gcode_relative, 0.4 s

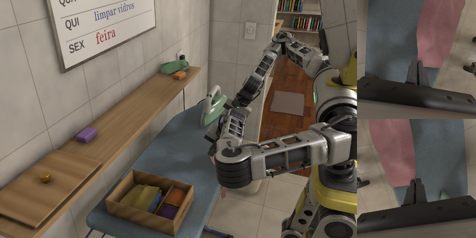R 416 -162 981, 42 20 -88, 91 -6 42, 2. L 428 46 980, 39 -23 -89, -91 6 -41, 2. Base. Camera 236 941 1653, 30 -81 -50, -94 -33 -2

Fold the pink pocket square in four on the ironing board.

T1 G91 G1 X46.0 Y-2.9 Z-8.6 A0.0 B0.0 C0.0 S3.4
T2 G91 G1 X46.2 Y-3.0 Z-8.8 A-0.1 B-0.3 C-0.1 S3.4
